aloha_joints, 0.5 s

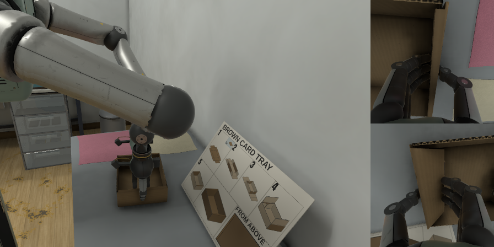R joints 70 31 -109 106 -63 -25 84, 390 -116 49, 1 4 -100, 20 98 4, 38, tips 0 -29 144, 23 26 146, 0 27 146, -23 27 146. L joints 75 17 -119 91 -56 -16 62, 433 72 18, 1 -1 -100, 20 98 -1, 6, tips 0 13 143, 23 -11 144, 0 -11 145, -23 -11 145. Torso joints 853. Base. Camera 202 -793 670, 39 80 -45, 91 -41 8
[1.301, 0.294, -2.073, 1.596, -0.982, -0.277, 1.081, 0.05, 0.000, 0.013, 0.143, 0.023, -0.011, 0.144, 0.000, -0.011, 0.145, -0.023, -0.011, 0.145, 1.221, 0.536, -1.908, 1.858, -1.103, -0.429, 1.462, 0.30, 0.000, -0.029, 0.144, 0.023, 0.026, 0.146, 0.000, 0.027, 0.146, -0.023, 0.027, 0.146, 0.853, 0.000, 0.000, 0.000]

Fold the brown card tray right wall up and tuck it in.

[1.291, 0.288, -2.080, 1.581, -0.974, -0.283, 1.075, 0.00, 0.000, 0.009, 0.141, 0.023, -0.013, 0.146, 0.000, -0.011, 0.145, -0.023, -0.010, 0.145, 1.213, 0.493, -1.938, 1.807, -1.103, -0.430, 1.467, 0.12, 0.000, -0.016, 0.141, 0.023, 0.020, 0.145, 0.000, 0.020, 0.145, -0.023, 0.021, 0.145, 0.853, 0.000, 0.000, 0.000]
